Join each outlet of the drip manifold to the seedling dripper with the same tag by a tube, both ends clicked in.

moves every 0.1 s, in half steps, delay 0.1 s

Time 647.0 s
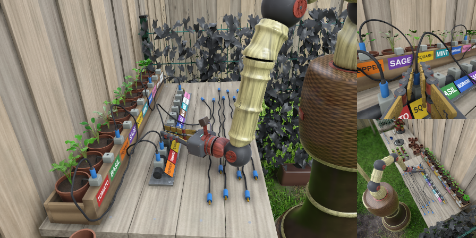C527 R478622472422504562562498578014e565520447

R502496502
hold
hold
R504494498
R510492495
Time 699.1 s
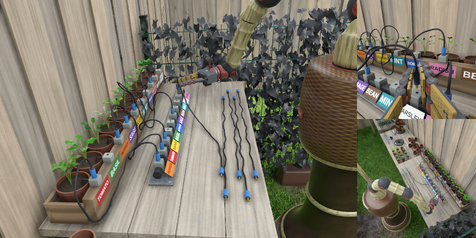C527 R491615578410505458458498591012e589522565

hold
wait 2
R502500498
R502506498
R502510498
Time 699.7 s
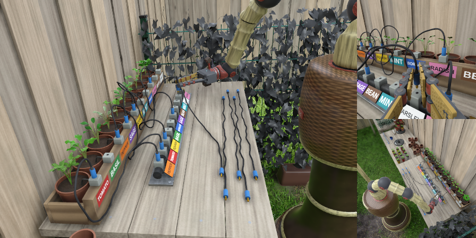C527 R490616578410505458457498590012e588523566

R502512496
R502516496
R504516496
R502512496
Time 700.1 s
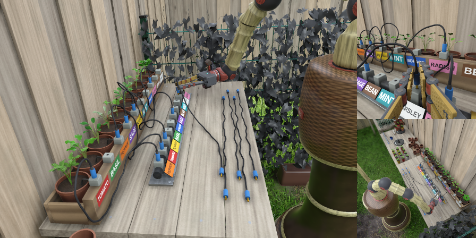C527 R491619578410505458457498590012e588526566

R502512494500500498500
R502510494500500496500
Re505516492
Re507516492
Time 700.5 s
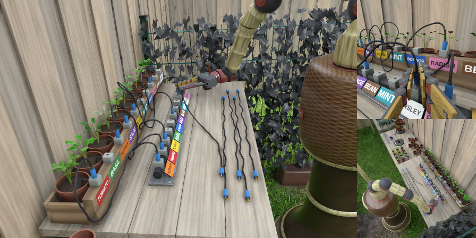C527 R491620578410505458457498590012e588527566

hold
hold
R504516494500500496500
R505524492500500494500
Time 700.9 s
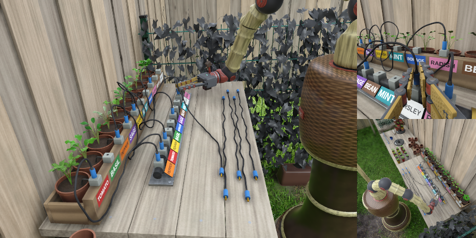C527 R491620578410505457457498590012e588528565

R505532490
R505534490501500492500
R505532490
hold
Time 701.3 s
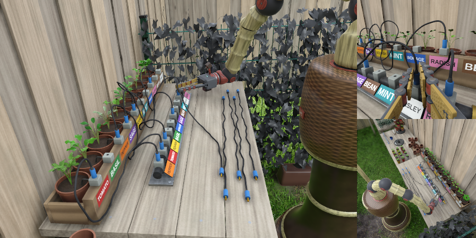C527 R491621578410504457457498590012e588530566

hold
R505528490
R505516492500500494500
R502502496500500496500
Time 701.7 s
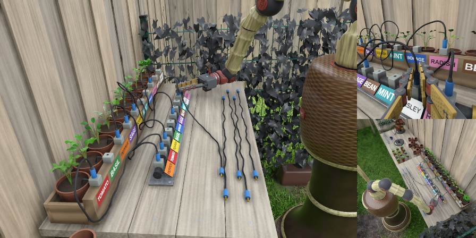C527 R491621578410504457457498590012e588530566

R502496498500500498500
R502492498500500500500
R502494498
R502496498
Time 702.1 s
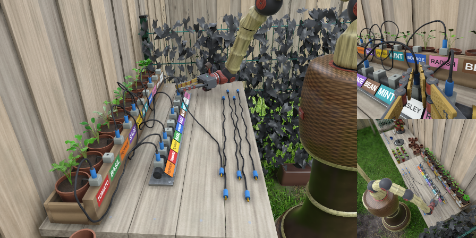C527 R491621578410504457457498590012e588529566

hold
hold
R502496498500500500510
hold
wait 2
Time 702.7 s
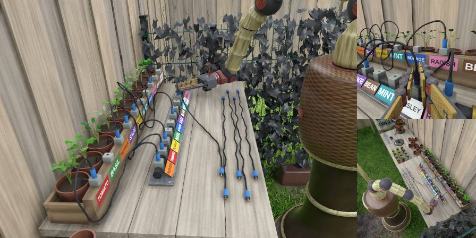C527 R491621578410504457457499590013e588529566

hold
hold
R504494498
R512492501
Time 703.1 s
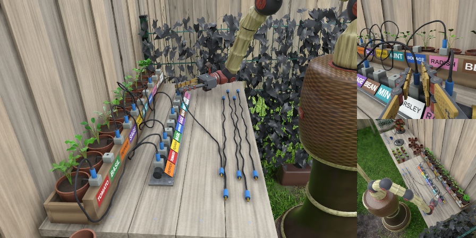C527 R491621578410504457457499590022e589529566

R524482508
R539470515
R551458513502494496500
R554452502507482488500
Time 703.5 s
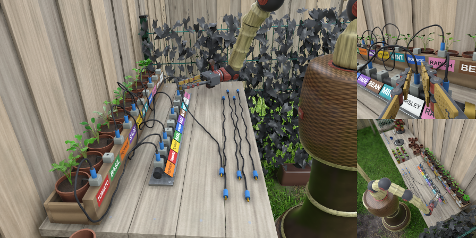C527 R498617580410506456456499590022e593523568

R545454481513464481500e514444505
R533464454520446473500
R523474431526432470500
R518478419534424468500
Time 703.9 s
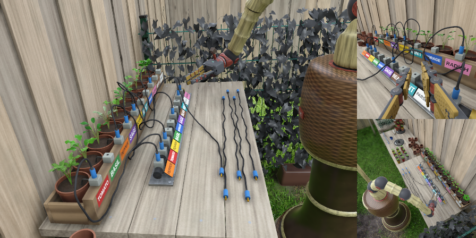C527 R506609572432527431428498570022e593510567

R516482413542420471500
R516482415548418475500
R516482415549418483500
R516480417551420489500
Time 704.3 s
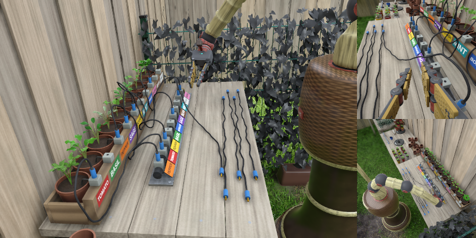C527 R509607555483559421402498520022e581498555

R516482417552420498500
R514480417552418506500
R514482413547418511500
R512486407543418517500
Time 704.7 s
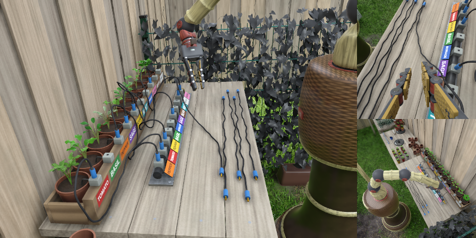C527 R511604538519584449407499463022e574484533

R513494397533416520500
R514500387523414520500
R514508377517414517500
R515512371511414517500
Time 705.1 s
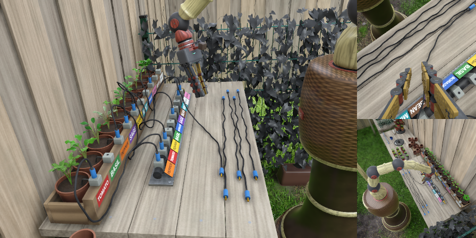C527 R514605515527595482446500416022e576474510

R515514369505414516500
R515514369503416516500
R517512369501416516500
R515512369497414516500
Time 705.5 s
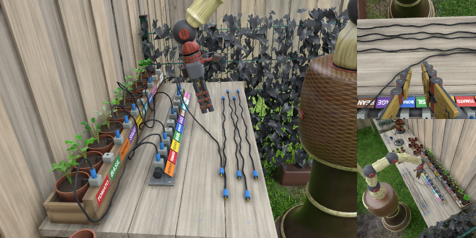C527 R516608487521598502506501400022e580471490

R515514373493414516500
R515518375491414515500
R512522381487416515500
R512528389485416513500
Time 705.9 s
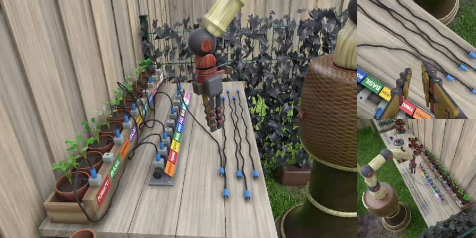C527 R519613460507600507564501423022e586470476

R511534401483416511500
R510538410483418509500
R509538424484428505500
R508536442486444503500
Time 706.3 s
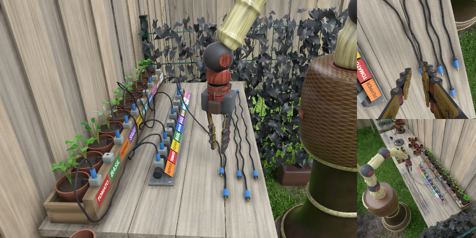C527 R521621440500600498596500472022e586474468

R505526462490464503500
R503518484494482502500
R500506496496492500500
hold
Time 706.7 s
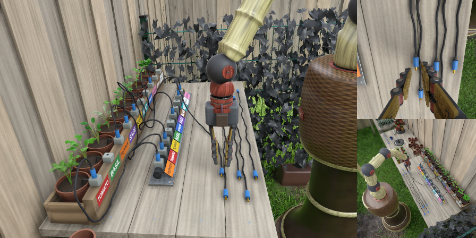C527 R521626434500600494600500490022e585477466

hold
R502498502
hold
hold
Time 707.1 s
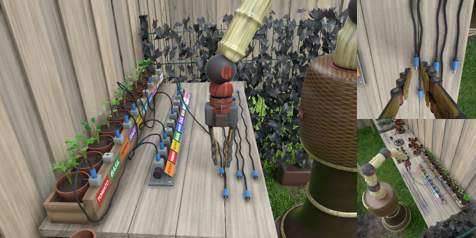C527 R521626434500600493600500490022e584477466

Re516522507
R502496506
hold
Re506512504
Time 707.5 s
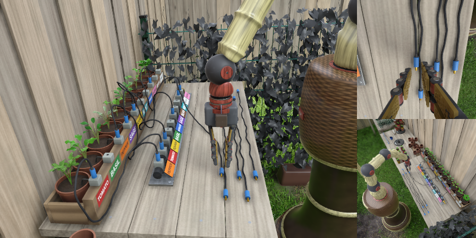C527 R521626435500600493600500490022e586478467

hold
hold
R503506510500502500500
R503516520500506500500
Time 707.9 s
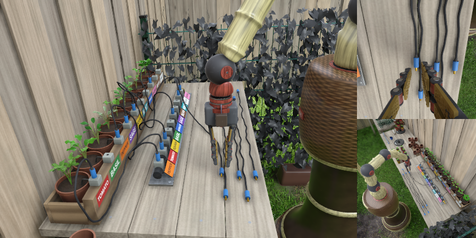C527 R521626435500600493599500490022e586479467

R504528528500506500500
R502532526500504502500
R503528518
R501516510500504502500
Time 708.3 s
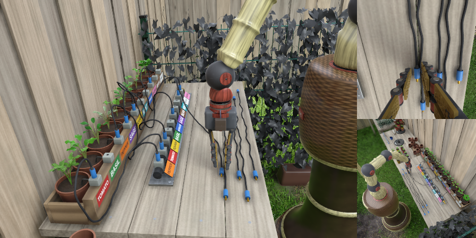C527 R521633440499600493599500487022e584483469

R494506506500508500500
R486500505500514500500
R480496505500516500500
R480498505500514500500
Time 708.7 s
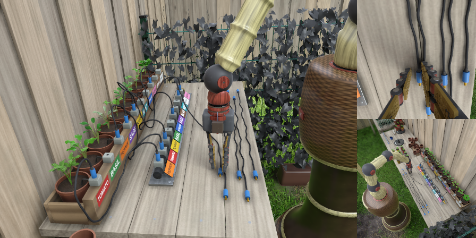C527 R519634441499600493598500478022e582484469

R488502503
R496506502500502502500
R502512500
R502516500
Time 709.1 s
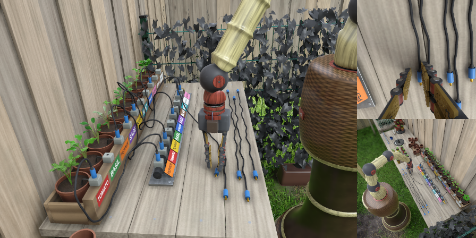C527 R517634441499600493597500475022e581485469

R502516500
hold
hold
hold
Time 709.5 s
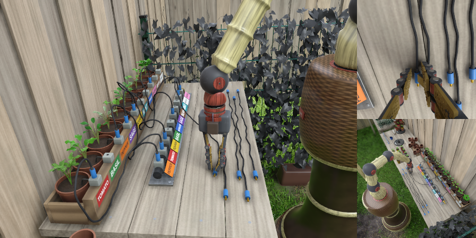C527 R517635441499600493597499475021e580486469

hold
hold
R504496502
R504484502
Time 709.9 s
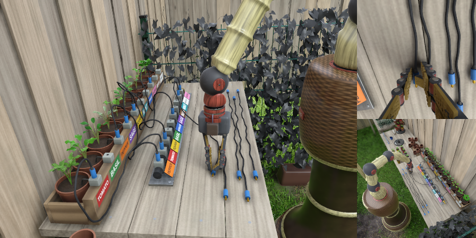C527 R517636441498600493597500475020e580486469

R504468498500498500500
R505456492500494500500
R503454484500490500500
R503462478500488500500
